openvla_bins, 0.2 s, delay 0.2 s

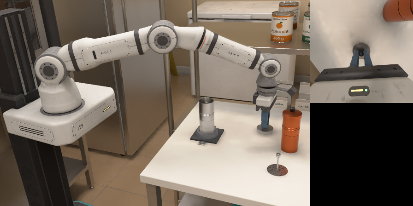R 405 74 1315, 8 90 43, -49 41 -77, 14. Camera 689, -8 -90 -42

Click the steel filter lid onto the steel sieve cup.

117 98 114 128 128 128 1
